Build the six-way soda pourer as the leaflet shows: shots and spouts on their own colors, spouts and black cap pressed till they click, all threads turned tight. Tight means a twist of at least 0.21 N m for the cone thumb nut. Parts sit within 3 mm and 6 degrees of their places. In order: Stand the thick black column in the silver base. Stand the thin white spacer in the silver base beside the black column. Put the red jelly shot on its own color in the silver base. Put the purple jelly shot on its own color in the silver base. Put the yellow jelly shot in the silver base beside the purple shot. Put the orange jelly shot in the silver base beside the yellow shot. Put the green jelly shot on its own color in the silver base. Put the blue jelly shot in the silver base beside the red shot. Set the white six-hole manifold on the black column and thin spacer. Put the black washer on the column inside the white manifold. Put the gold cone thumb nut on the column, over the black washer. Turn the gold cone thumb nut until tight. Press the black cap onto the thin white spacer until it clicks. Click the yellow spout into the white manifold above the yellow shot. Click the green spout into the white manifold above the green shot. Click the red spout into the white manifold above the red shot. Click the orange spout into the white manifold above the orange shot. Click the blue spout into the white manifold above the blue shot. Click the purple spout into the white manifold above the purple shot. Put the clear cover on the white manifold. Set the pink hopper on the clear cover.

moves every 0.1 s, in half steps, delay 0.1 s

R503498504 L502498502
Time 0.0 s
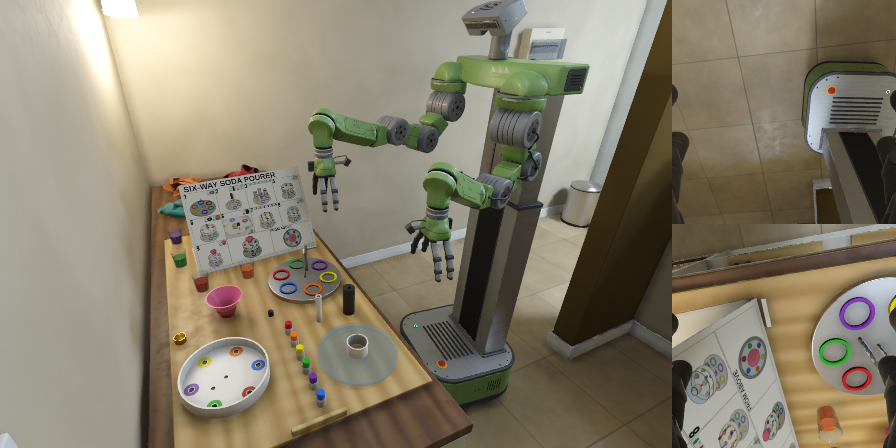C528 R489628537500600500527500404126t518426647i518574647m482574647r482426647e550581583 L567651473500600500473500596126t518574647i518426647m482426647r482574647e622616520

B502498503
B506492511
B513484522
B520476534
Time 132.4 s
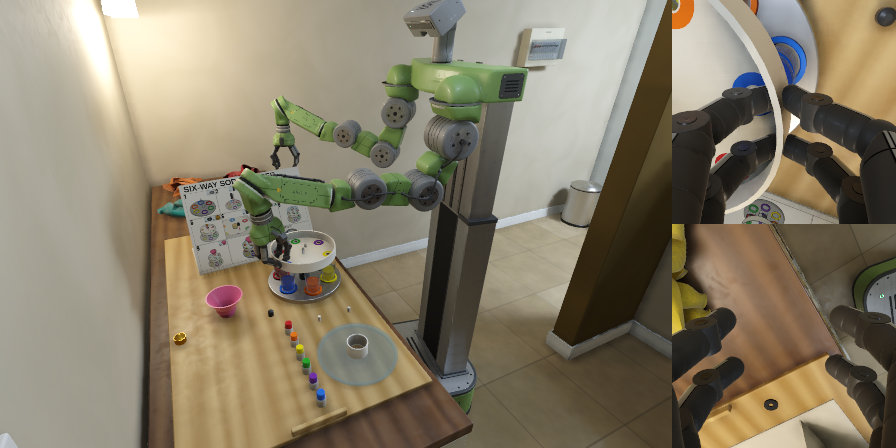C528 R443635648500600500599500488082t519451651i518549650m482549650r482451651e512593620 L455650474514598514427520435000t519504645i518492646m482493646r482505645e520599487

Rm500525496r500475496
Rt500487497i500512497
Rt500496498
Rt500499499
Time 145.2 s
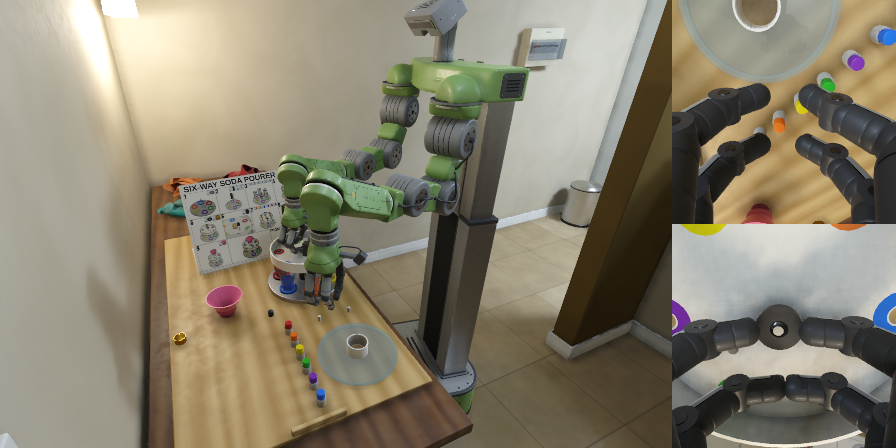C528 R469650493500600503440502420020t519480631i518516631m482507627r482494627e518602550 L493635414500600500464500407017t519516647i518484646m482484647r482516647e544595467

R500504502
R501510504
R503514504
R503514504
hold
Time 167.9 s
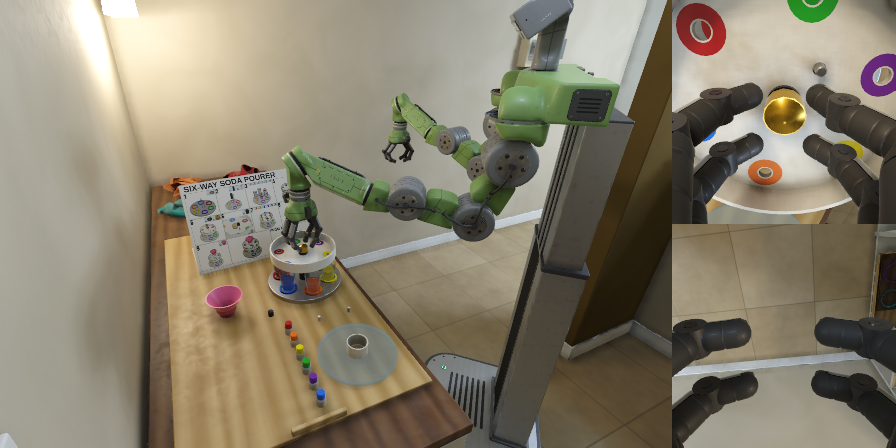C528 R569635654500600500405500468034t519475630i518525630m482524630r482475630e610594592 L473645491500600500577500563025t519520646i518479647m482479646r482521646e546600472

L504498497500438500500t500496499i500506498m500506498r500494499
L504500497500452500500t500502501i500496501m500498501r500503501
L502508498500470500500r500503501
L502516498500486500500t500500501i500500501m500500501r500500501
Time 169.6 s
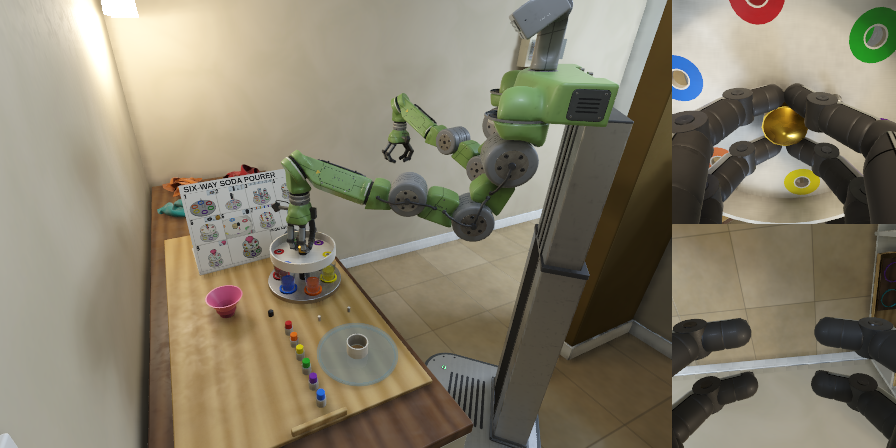C528 R569635654500600500405500468034t519475630i518525630m482524630r482475630e610594592 L473647491500600500534500594000t519507645i518492645m482491646r482509646e547597472

hold
hold
L504496499
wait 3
L502496500500508502500
L502496500500546502500t499493497i500511495m500512494r500488495
L502498500502586500500t499494497i500509496m500511495r500490495
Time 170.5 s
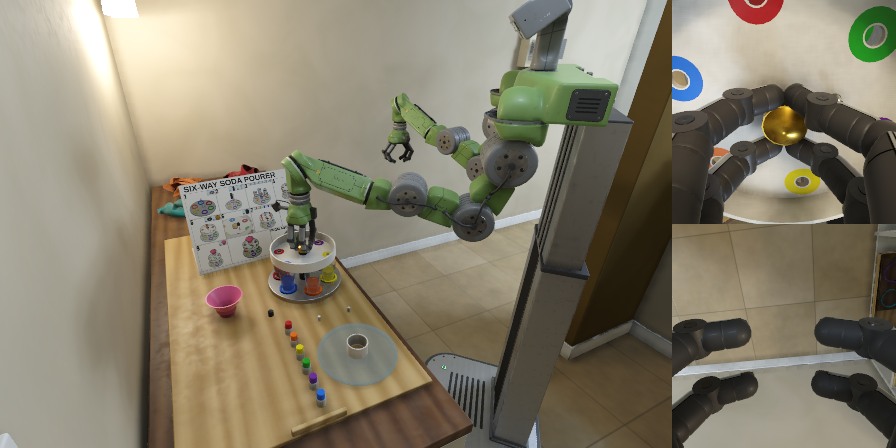C528 R569635654500600500405500468034t519475630i518525630m482524630r482475630e610594592 L473647491500600500536500593000t519507645i518492645m482492646r482509646e547597472

L502500500500604500500t499494498
L502500500500608500500t499493497i500511495m500512495r500489495
L504500499500608500500t499492496i500513494m500514493r500487494
L504502499500608500500t499491496i500515494m500516493r500485494
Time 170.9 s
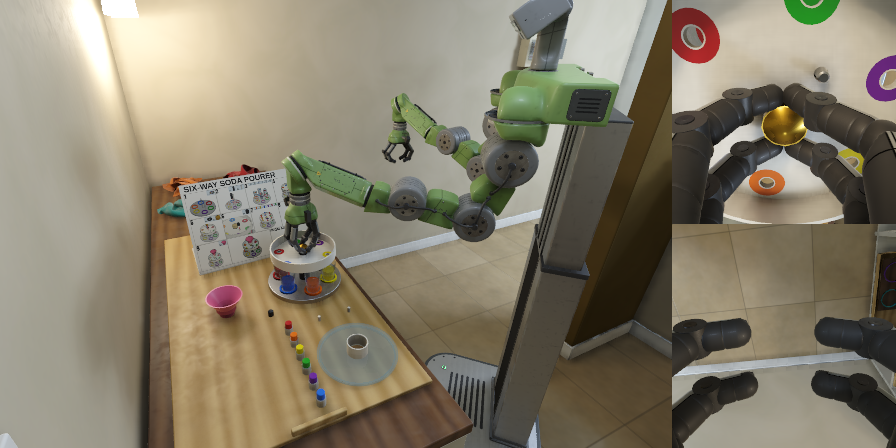C528 R569635654500600500405500468034t519475630i518525630m482524630r482475630e610594592 L473648491500600500588500547000t519506645i518492645m482492646r482509645e547601472

L504502499500608500500
L504502499500608498500m500515493
L504502499500608498500i500514493r500486493
L504502499500608500500
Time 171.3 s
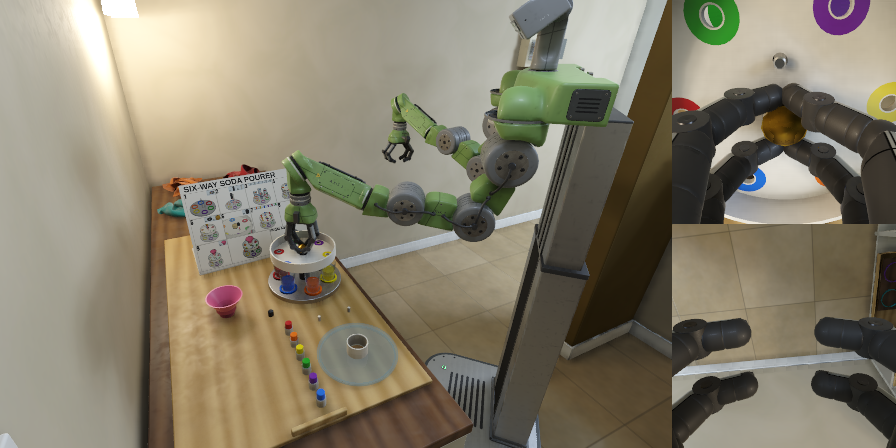C528 R569635654500600500405500468034t519475630i518525630m482524630r482475630e610594592 L473648491500600500591500459000t519505645i518493646m482493646r482507646e545605473

L504502499500608500500
L504504499500608498500
L504502497500608498500
L504502497500608500500
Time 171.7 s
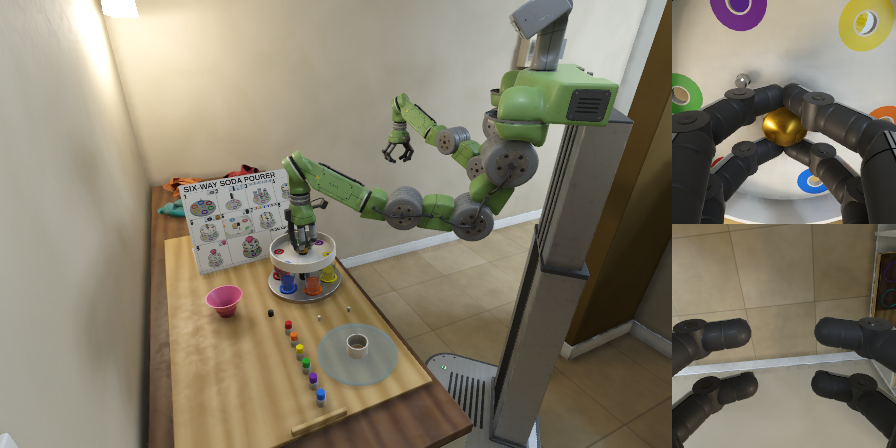C528 R569635654500600500405500468034t519475630i518525630m482524630r482475630e610594592 L473648491500600500533500406000t520505645i518493645m482493646r482507645e544608473

L504502497500608500500
L504502497498608500500
L502502498498606500500
L502502498500606498500
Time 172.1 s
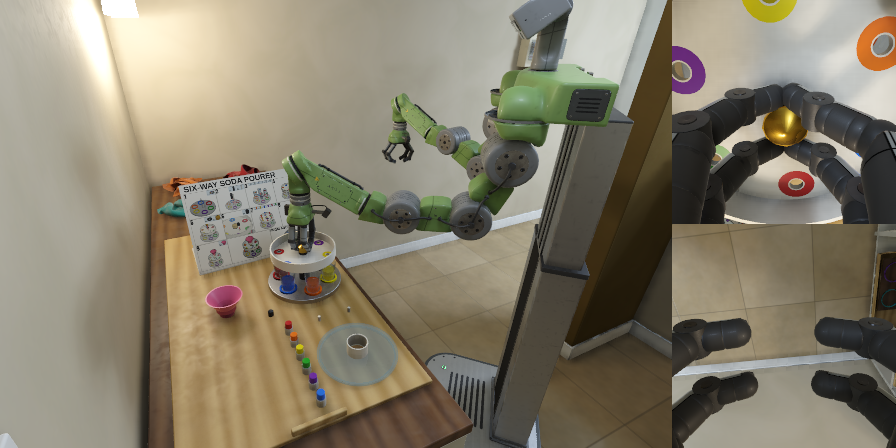C528 R569635654500600500405500468034t519475630i518525630m482524630r482475630e610594592 L473648491500600500464500407000t520505645i518493645m482493646r482508645e544611473

L502502498500608498500
L502502498500610500500
L502502498500608500500
L502502498500608500500
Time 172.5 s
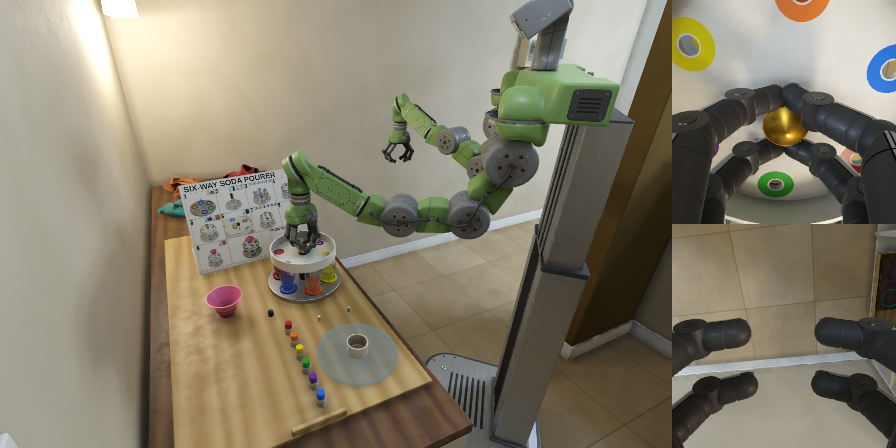C528 R569635654500600500405500468034t519475630i518525630m482524630r482475630e610594592 L473648491500600500408500461000t520505645i518493645m482494645r482507645e543613473

L500502498500608500500
L500502498500608500500
L502502498500606500500
L502502500500600500500
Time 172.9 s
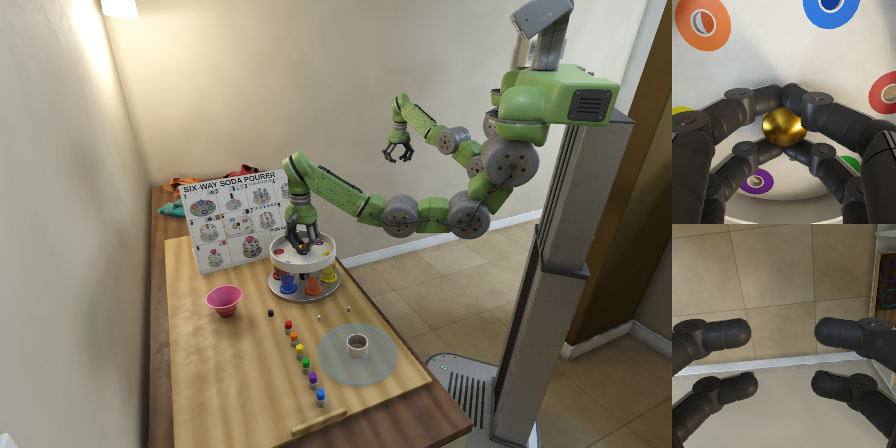C528 R569635654500600500405500468034t519475630i518525630m482524630r482475630e610594592 L473648491500600500408500540000t520504645i518493645m482494645r482507645e543614473

L500502500500562500500
L502502500500524500500
hold
hold
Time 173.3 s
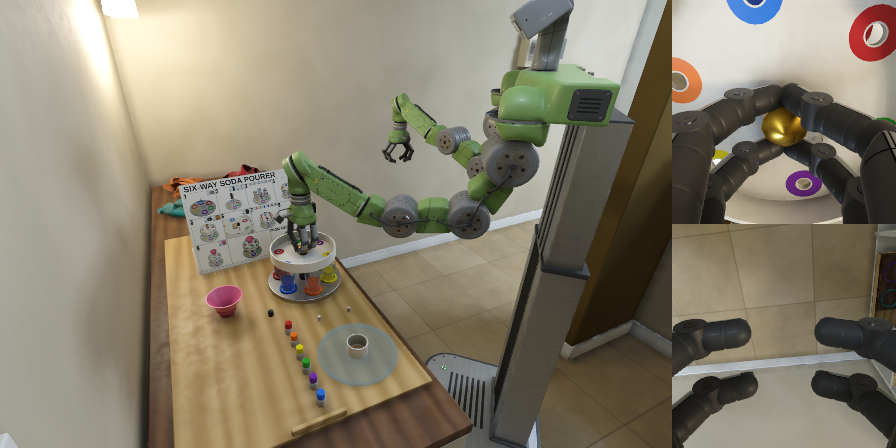C528 R569635654500600500405500468034t519475630i518525630m482524630r482475630e610594592 L473648491500600500438500578000t520504645i518493645m482494645r482507645e543614473

L502498500i500514494r500486494
L502496500t499498498i500508496m500509496r500492496
L500494500502498500500t499507501i500497500m500497500r500502500
Re498502502 L500492500502490500500t499513502i500490501m500490501r500510501e500482498
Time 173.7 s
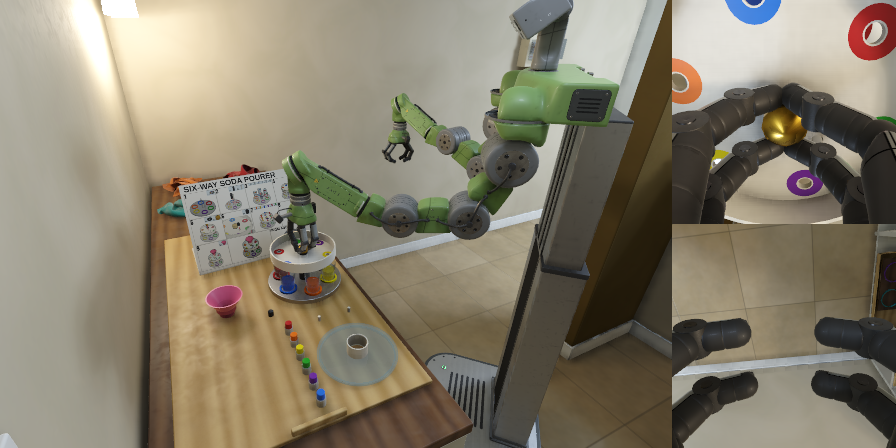C528 R569635654500600500405500468034t519475630i518525630m482524630r482475630e610594592 L473648491500600500438500579000t520505645i518493645m482493646r482508645e543613473

L502492500502452500500t499513502i500489501m500489501r500511501
L502494500500412500500t499511501i500490501m500490500r500511501
L504496497500394500500t499503500m500495500r500505501
L502494498500388500500i500499500m500499500r500501500
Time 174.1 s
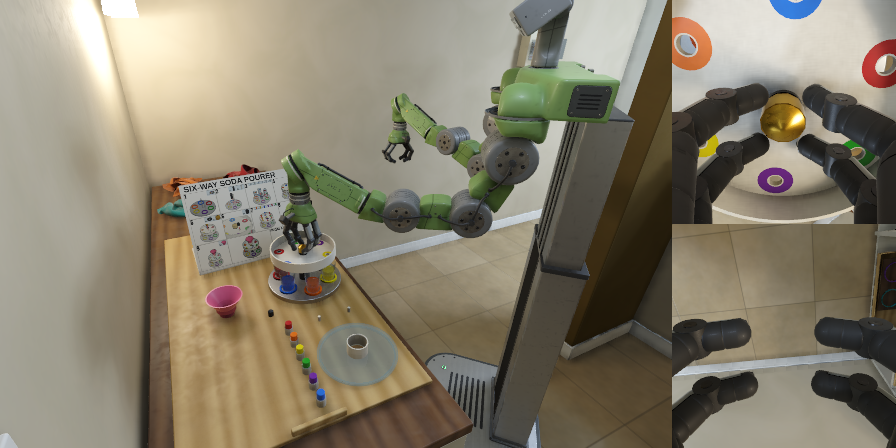C528 R569635654500600500405500468034t519475630i518525630m482524630r482475630e610594593 L473647491500600500406500535023t518520647i518481647m482481646r482519647e544608473

L502496498500388500500t500498500i500501500r500499500
L502496498500390500500m500501500
L502498498500390500500r500499500
L502498498500390500500
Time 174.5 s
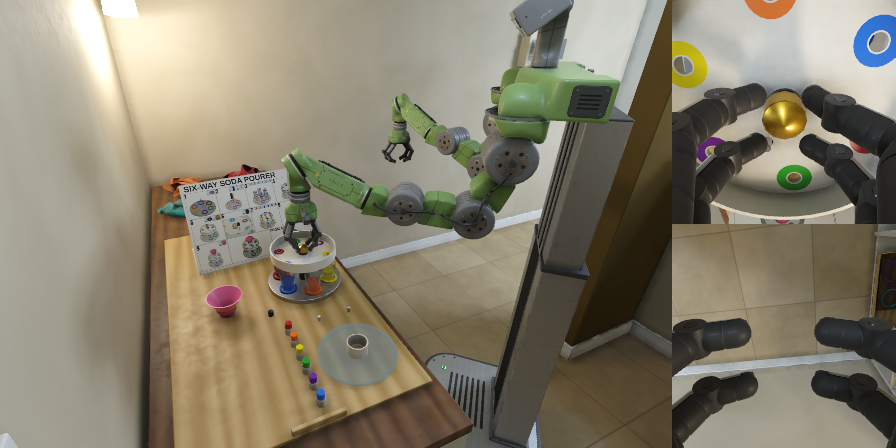C528 R569635654500600500405500468034t519475630i518525630m482524630r482475630e610594593 L473646491500600500407500464021t518518647i518481646m482481647r482519647e545604473

L502496498500390500500
L502496498500390500500
L504496497500390500500
L504496497500390500500e498488502
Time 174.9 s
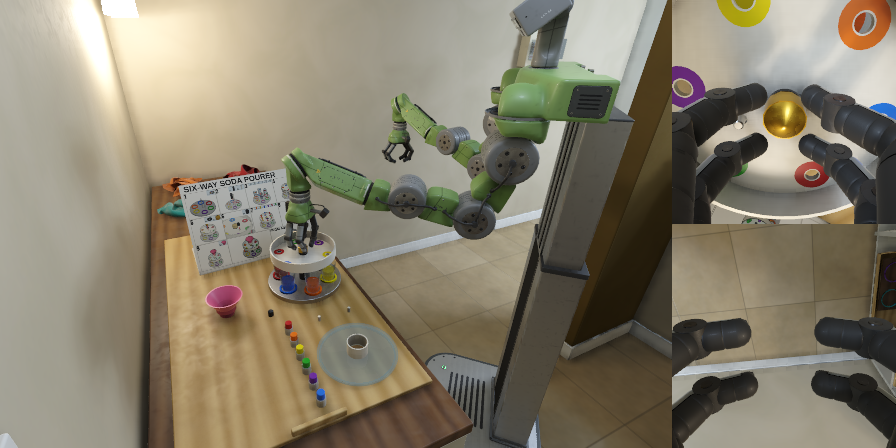C528 R569635654500600500405500468034t519475630i518525630m482524630r482475630e610594592 L473646491500600500464500407020t518518647i518482646m482481646r482518647e547599472

L502498498500390500500
L502498498500390500500e498496502
L502498500500390500500e498500502
L502500500500390500500e496504503
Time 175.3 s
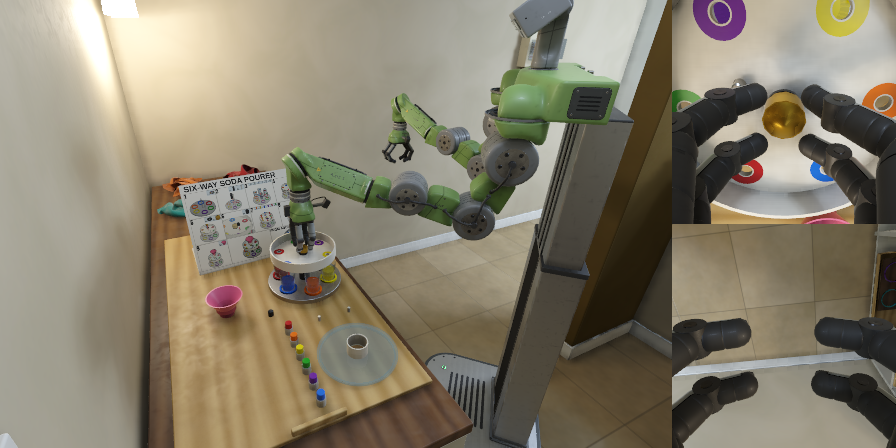C528 R569635654500600500405500468034t519475630i518525630m482524630r482475630e610595593 L473646491500600500544500410020t518518647i518482646m482481646r482518647e547597472

L502500498500390500500e496502501
L502500498500390500500e498500500
L502500498500390500500e498500500
L502502498500390500500e498504500
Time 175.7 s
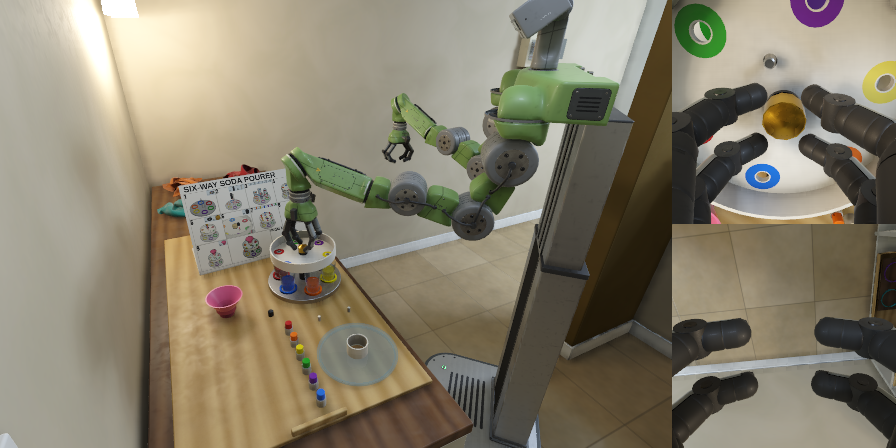C528 R569635654500600500405500468034t519475630i518525630m482524630r482475630e610595593 L473646491500600499596500471020t518518647i518482646m482481646r482518647e547597472

L502502498500390500500e498500500
L502500498500390500500e498500500
Re498498502 L502500498500388502500e496506501
L502502498500390502500e500502500
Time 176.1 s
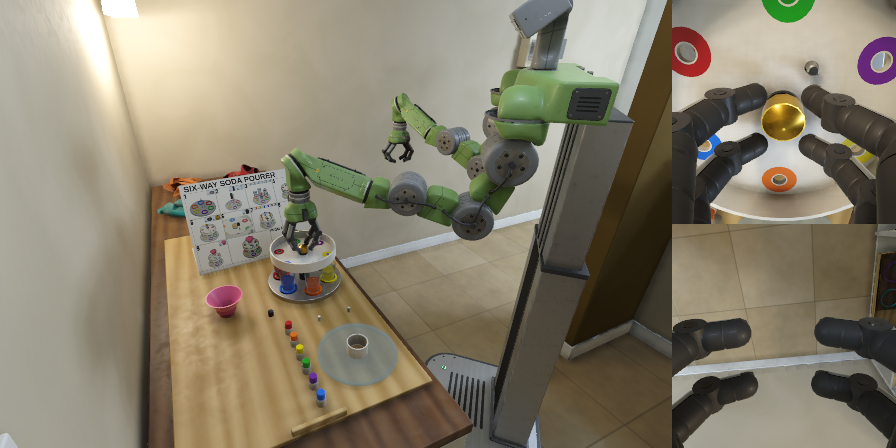C528 R569635654500600500405500468034t519475630i518525630m482524630r482475630e610595593 L473646491501600500586500551020t518518647i518482646m482481646r482518647e546597472

L502502498500390500500e498498500
L502500498500396500500t500497500i500502500m500503500r500497500e496498501
L504502497500436500500t500495500i500505500m500505500r500495500
L502502498500478500500t500495500r500495500
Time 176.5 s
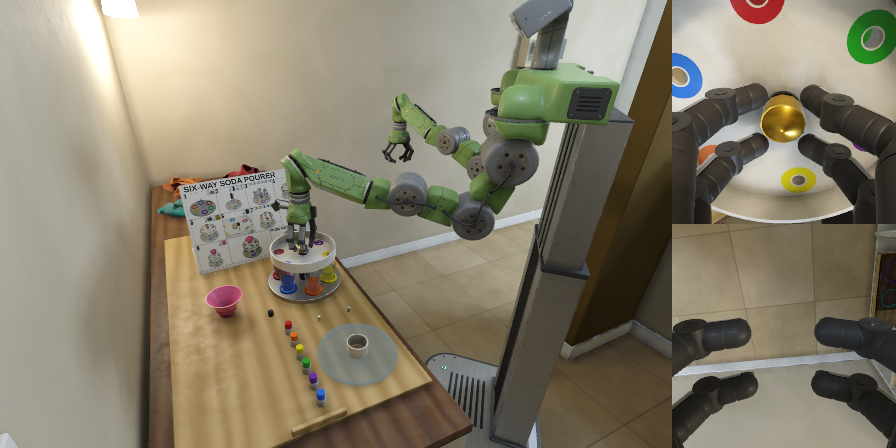C528 R569635654500600500405500468034t519475630i518525630m482524630r482475630e610594592 L473647491500600500527500596018t518516647i518482646m482483647r482517647e547597472

L502504498500496500500t500495500i500505500m500505500r500495500
L502502498500508500500t500495500i500505500m500505500r500495500
L504502497500546500500t500495500i500505500m500505500r500495500
L502500500500588500500t500501500i500502500m500499500r500499500
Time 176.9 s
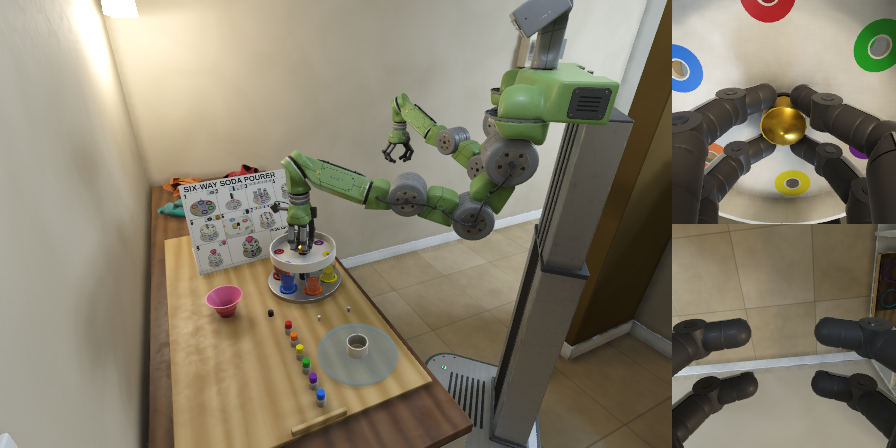C528 R569635654500600500405500468034t519475630i518525630m482524630r482475630e610594592 L473648491501600500529500596006t518510647i518488647m482488647r482512647e547597472

L502500498500608500500t500497498i500506497m500506497r500493497
L502500498502610500500t500493496i500512494m500511495r500488494
L502500498502610500500t500489495i500516492m500516493r500484492
L502498500500610500500
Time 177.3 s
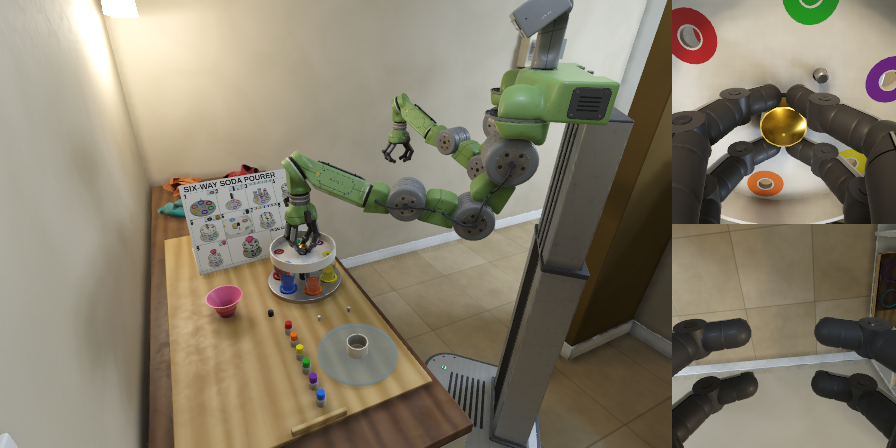C528 R569635654500600500405500468034t519475630i518525630m482524630r482475630e610594592 L473648491501600500588500547001t519508645i518491646m482491645r482509646e546601472

L502496500500612500500
L502496500500612500500
L502496500500612500500i500513494
L502496500500610500500
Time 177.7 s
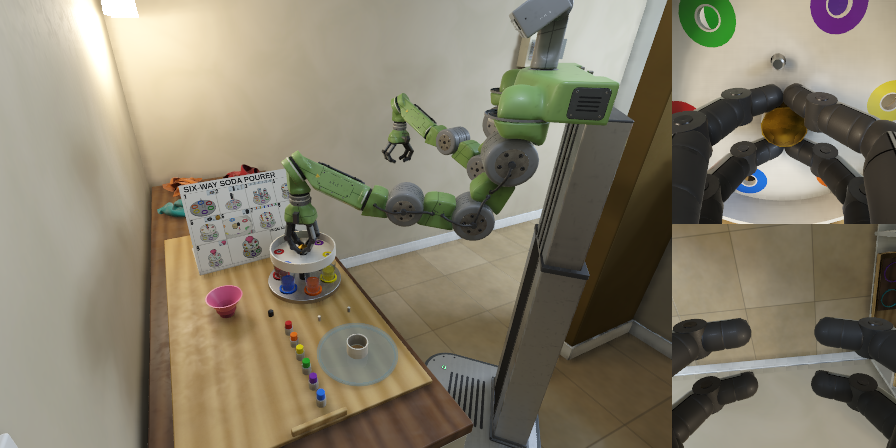C528 R569635654500600500405500468034t519475630i518525630m482524630r482475630e610594592 L473648491500600499594500466000t519507645i518491645m482493645r482509645e546605473

L502496500500610500500e496506501
L504496499500610500500
L504496499500610500500e496500501
L502496500500610500500e496496501
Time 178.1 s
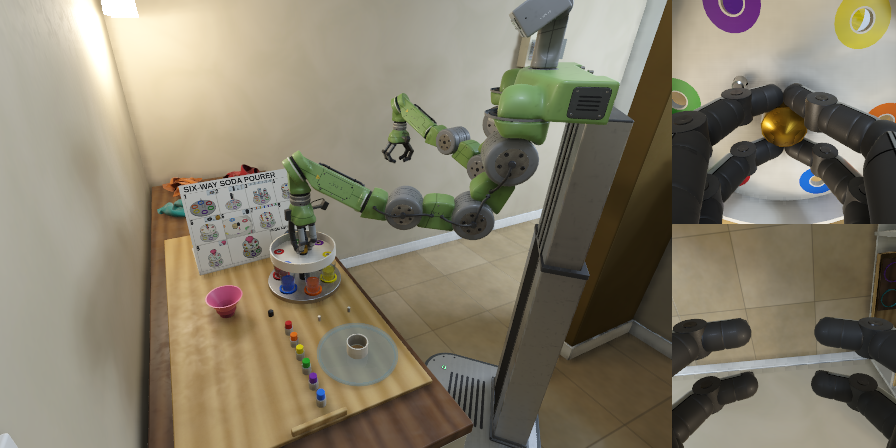C528 R569635654500600500405500468034t519475630i518525630m482524630r482475630e610594592 L473648491500600499539499408000t519507645i518492645m482493645r482509645e545607473

L502496500500610500500e496496501
L504496497500612500500e498496500
L502496498500612500500
L502496498500610500500
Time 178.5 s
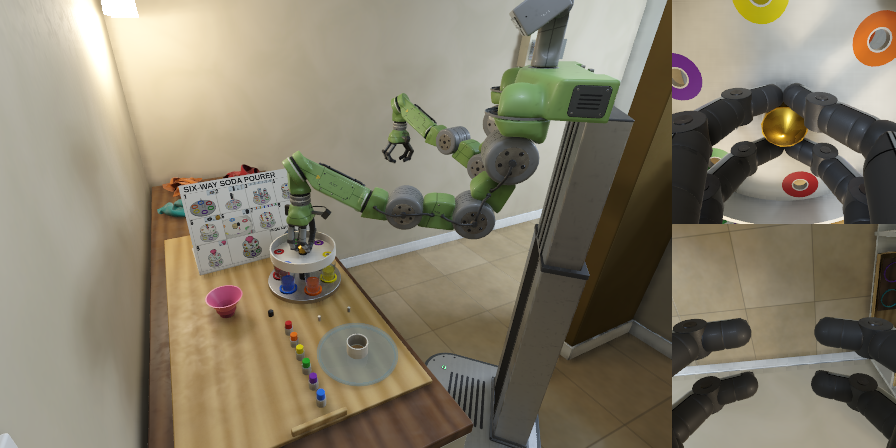C528 R569635654500600500405500468034t519475630i518525630m482524630r482475630e610594592 L473648491500600500459500409000t519507645i518491645m482493645r482509645e545607473

L502496500500610500500
L502496500500610500500
L502496498500612500500
L502496498500610500500
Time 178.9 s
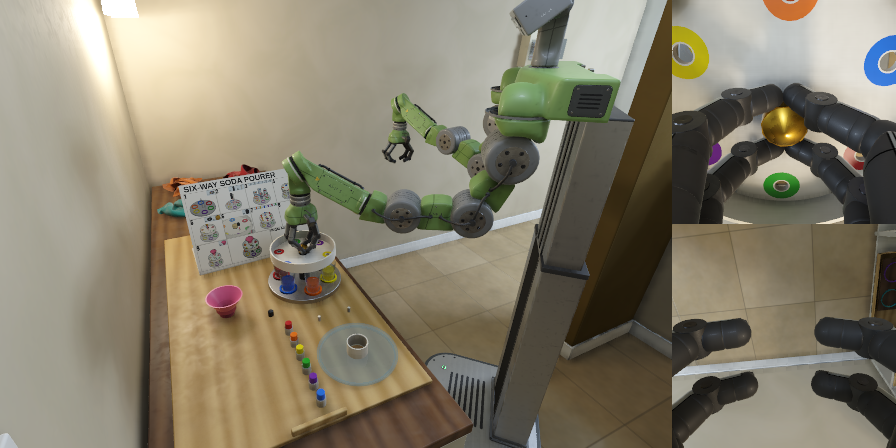C528 R569635654500600500405500468034t519475630i518525630m482524630r482475630e610594592 L473648491500600500405500469000t519506645i518491645m482493645r482508645e544610473

L502496500500610500500
L502496500500612500500
L502496500500612500500
L502496500500610500500
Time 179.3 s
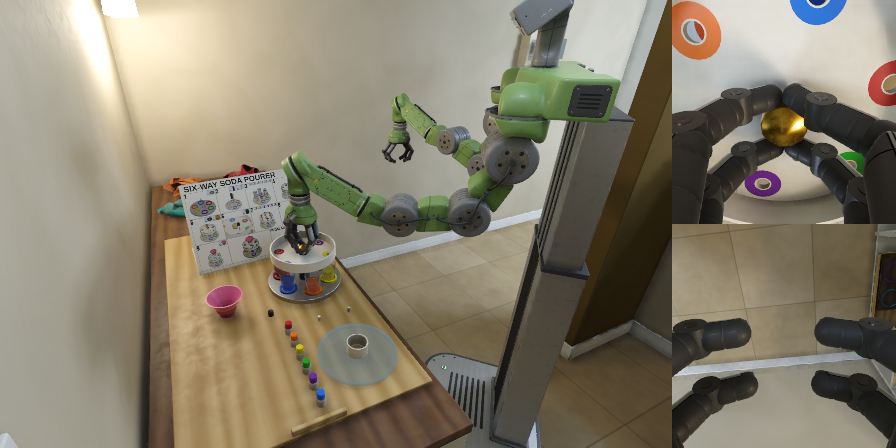C528 R569635654500600500405500468034t519475630i518525630m482524630r482475630e610594592 L473648491500600500419500558000t519506645i518491645m482493645r482508645e543613473

L502496500500610500500
L502496500502604500500
L502496500502564500500
L502496500500522500500
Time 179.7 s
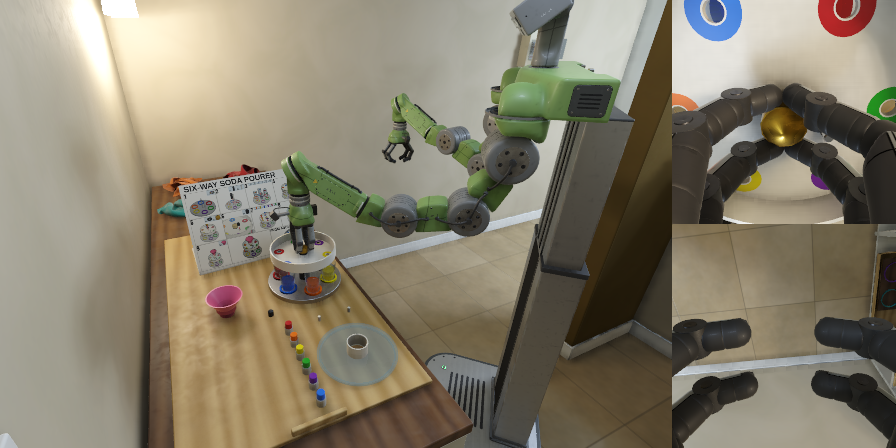C528 R569635654500600500405500468034t519475630i518525630m482524630r482475630e610594592 L473648491501600500471500596000t519506645i518491645m482493645r482508645e543613473

hold
hold
L502492500m500511494
L502490500t499497498i500508496m500506496r500492496
L502488500t499505501i500498500m500497500r500502500
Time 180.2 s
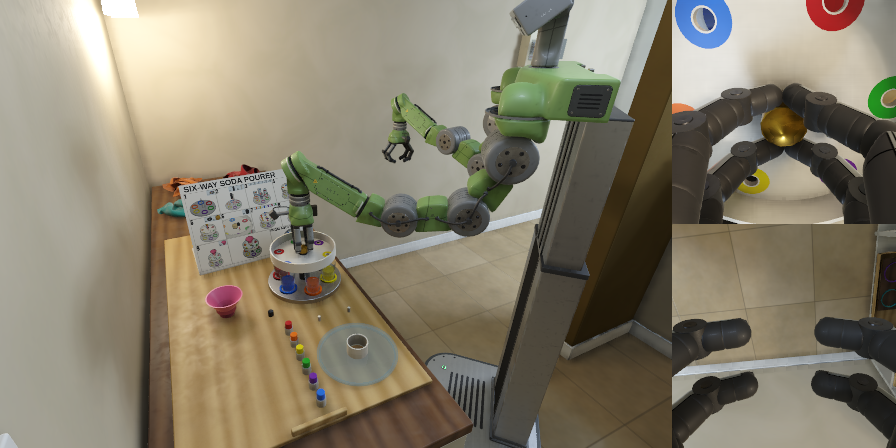C528 R569635654500600500405500468034t519475630i518525630m482524630r482475630e610594592 L473648491501600500475500597000t519506645i518491645m482493645r482508645e543613473

L502486500500492502500t499511501i500492501m500491501r500509501
L502486500500454502500t499511501i500491501m500490501r500510501
L504494497500414500500i500492501m500492501r500509501
L504500497500394498500i500496501m500496501r500504501
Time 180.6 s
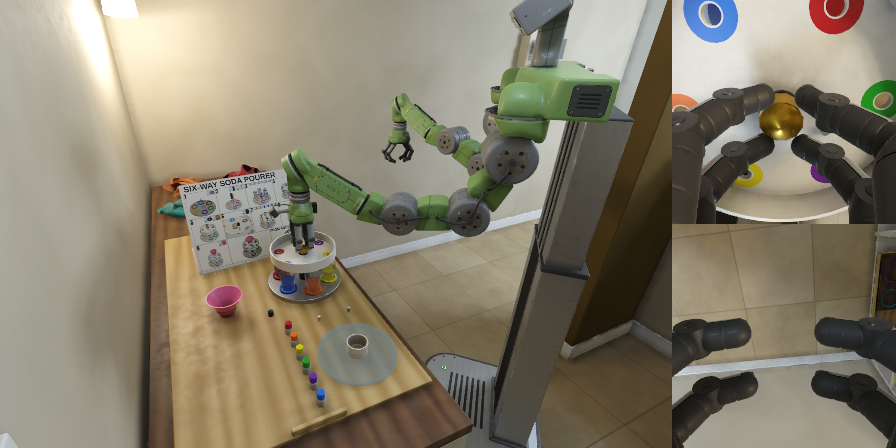C528 R569635654500600500405500468034t519475630i518525630m482524630r482475630e610594592 L473646491500600500462500592015t518516646i518485646m482485646r482515646e543611473

L501500496500390500500i500499500m500499500r500501500
L501498496500390500500i500501500m500501500r500499500
L504498497500390500500
L504496499500388502500t500499500
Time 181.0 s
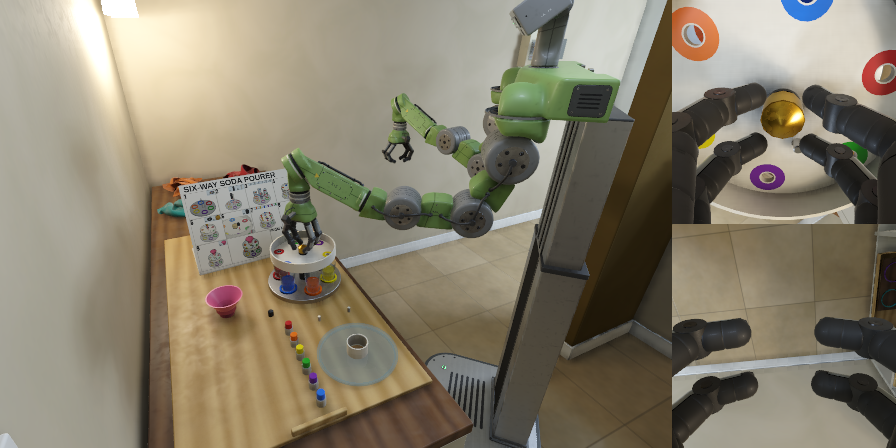C528 R569635654500600500405500468034t519475630i518525630m482524630r482475630e610594592 L473646491500600500407500536022t518519646i518481647m482481647r482519647e544607473

L502498500500390502500
L502500498500390500500
L502498498500390500500
L502498498500390500500
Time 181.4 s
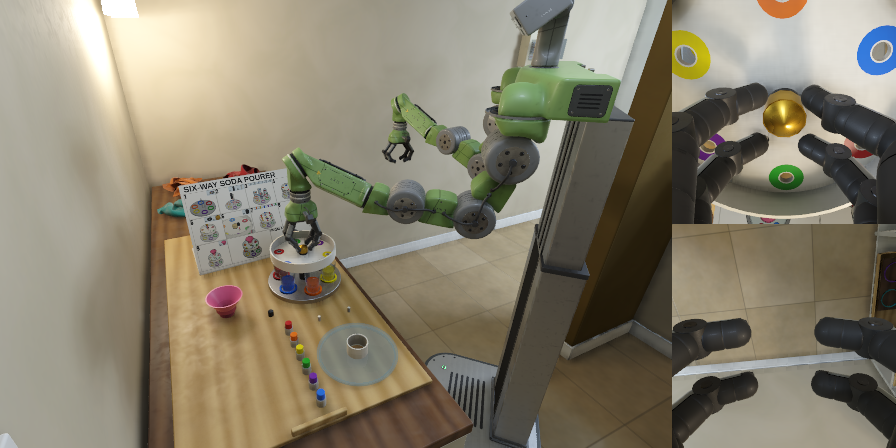C528 R569635654500600500405500468034t519475630i518525630m482524630r482475630e610594592 L473646491499600500411499455020t518518646i518482647m482482647r482518647e546602472

L502500498502390500500
L502498498502390500500
L502498498500390500500e500486500
L502498498500390500500e498498502
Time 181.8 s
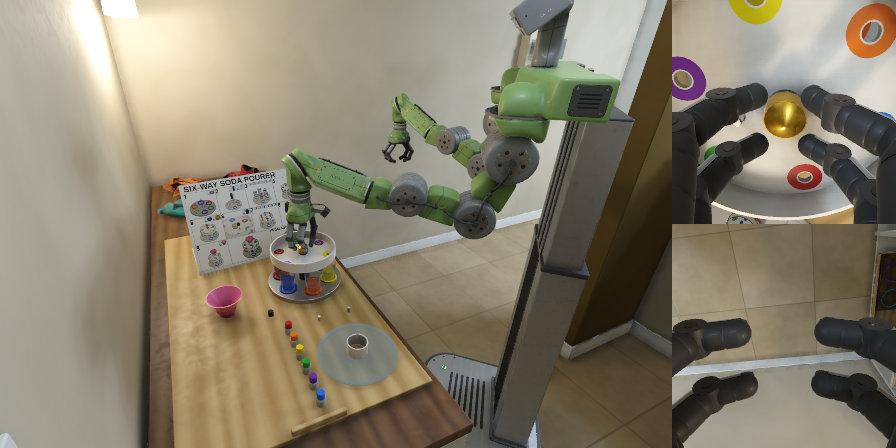C528 R569635654500600500405500468034t519475630i518525630m482524630r482475630e610594592 L473646491500600500472500404020t518518646i518482647m482482647r482518647e547597472

L502500500500392500500e498504502
L502498498500390500500e498502502
L502498498500390500500e498500500
L502500498500388500500e498500500
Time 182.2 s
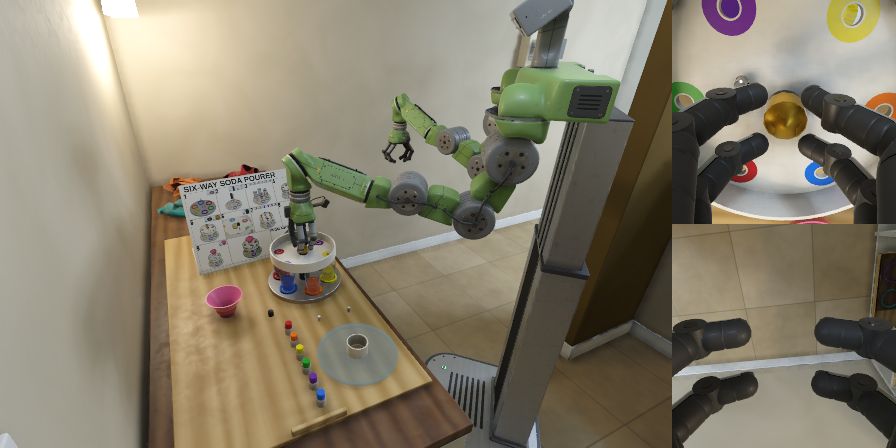C528 R569635654500600500405500468034t519475630i518525630m482524630r482475630e610594592 L473646491500600499552500414020t518518646i518482647m482482647r482518647e547597472

L504502497500388500500e498502500
L504500497500390500500e498502500
L502500498500390500500e498498500
L500500498500390500500e498498500
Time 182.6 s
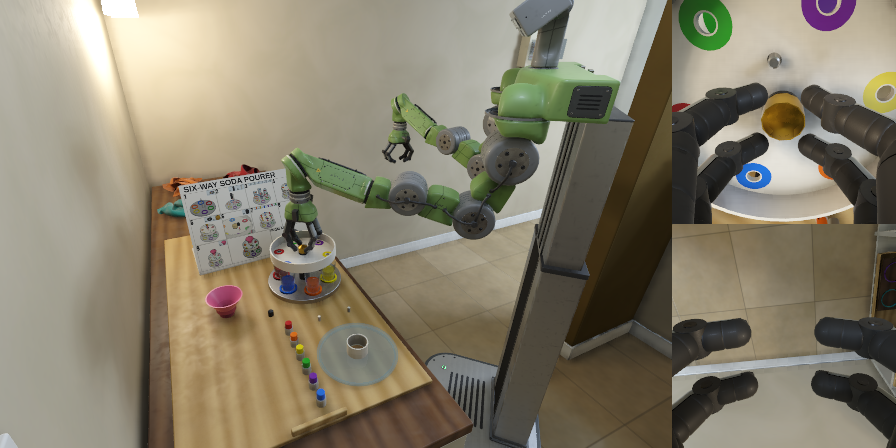C528 R569635654500600500405500468034t519475630i518525630m482524630r482475630e610594592 L473646491500600499598499480020t518518646i518482647m482482647r482518647e547597472

L502502498500390500500e498504500
L502502498500388502500e500502500
L502500498500388502500e500502500
L502500498500390500500e498504500
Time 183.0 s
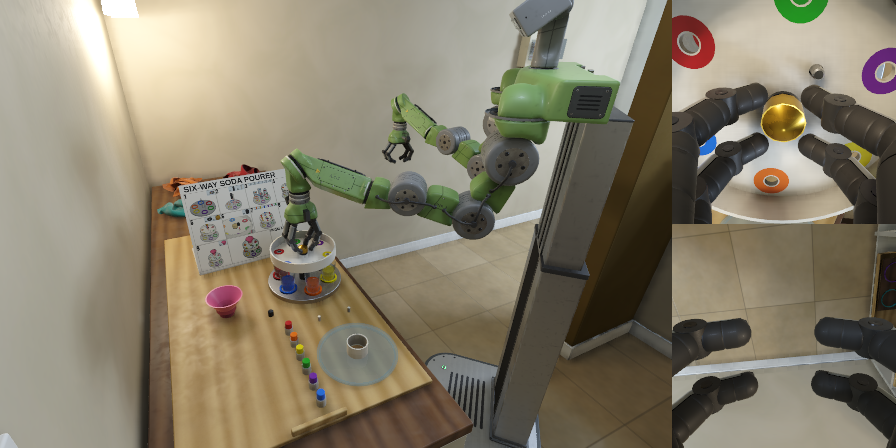C528 R569635654500600500405500468034t519475630i518525630m482524630r482475630e610594592 L473647491500600500574500567020t518518646i518482647m482482647r482518647e547597472

L504502497500398500500t500498501i500503500m500503500r500497500e498502500
L502500498500436500500t500496501i500506500m500505500r500495500
L502502500500476500500t500495500m500505500r500495500
L502504500t500494500i500506500m500505500r500495500
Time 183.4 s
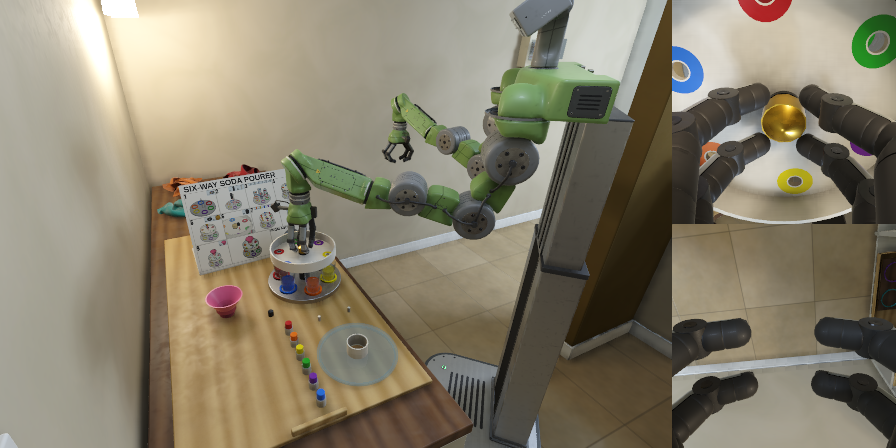C528 R569635654500600500405500468034t519475630i518525630m482524630r482475630e610594592 L473647491501600500525500597015t518516647i518484647m482484647r482516647e547597472

L502504498500508500500t500494500i500506500m500505500r500495500
L502502498500546500500t500495500i500503500m500505500r500495500
L502500498500588500500t500494500i500500499m500506500r500495500
L502500500502608500500t500494499m500506499r500499499
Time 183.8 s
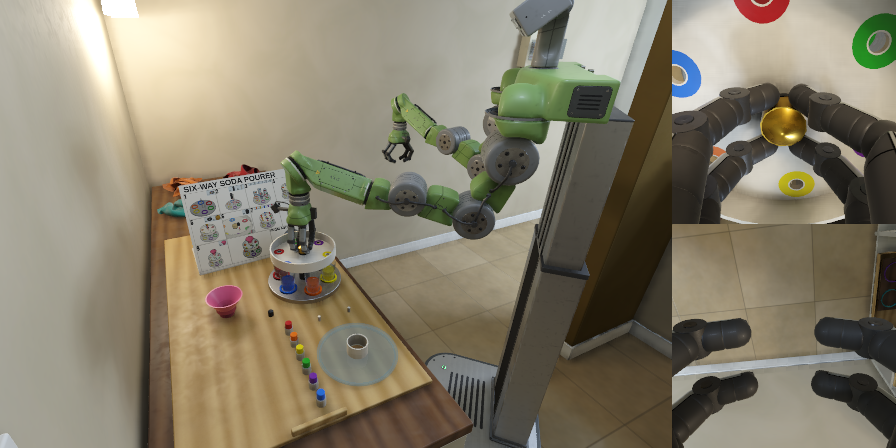C528 R569635654500600500405500468034t519475630i518525630m482524630r482475630e610594592 L473648491501600500537500593005t518510647i518489648m482489647r482511647e547598472

L502500498502610500500t500497498i500505498m500504498r500496498
L502500498500610500500t500494496i500513496m500510495r500489495
L502500498500610500500t499490495i500519493m500515493r500483493
L502498500500612500500t499488495i500519492m500517492r500482492
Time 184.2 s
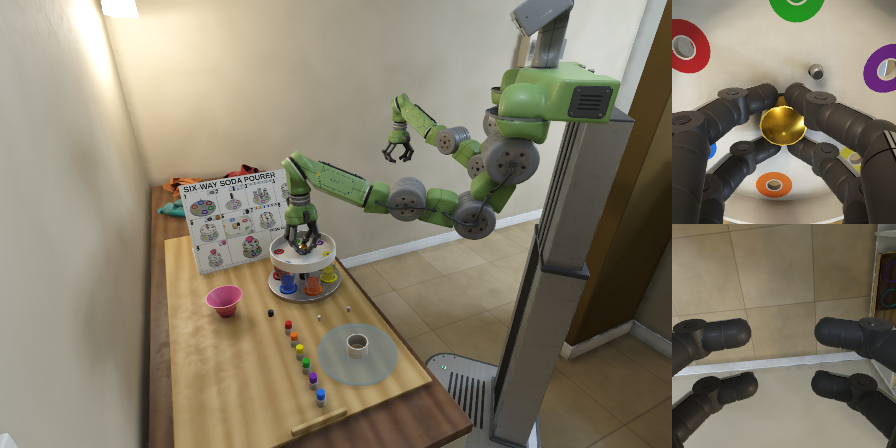C528 R569635654500600500405500468034t519475630i518525630m482524630r482475630e610594592 L473648491500600499593500537002t519507647i518489647m482492647r482510647e546601472

L502498500500610500500t499489495
L502498500500612500500i500517492
L502496500500610500500
L504496499500610500500
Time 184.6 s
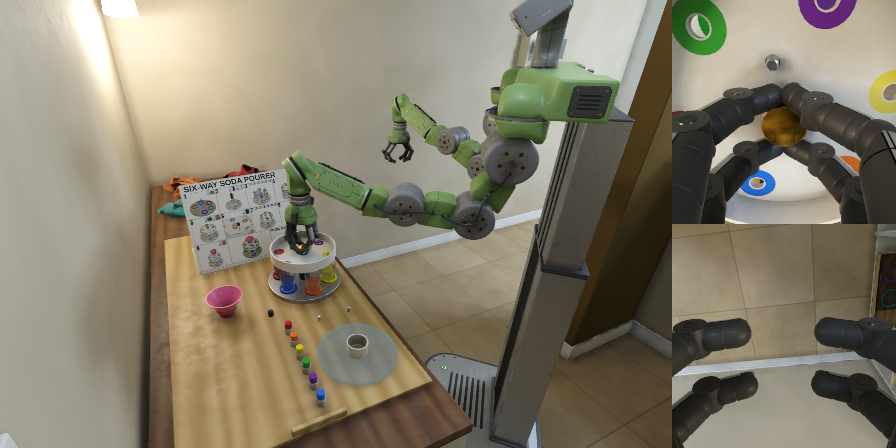C528 R569635654500600500405500468034t519475630i518525630m482524630r482475630e610594592 L473648491500600499585500448000t520505646i518492646m482494646r482507646e545606473

L504498499500610500500e496506501
L504498499500612500500
L504496499500610500500e494498501
L504496497500610500500e496494501
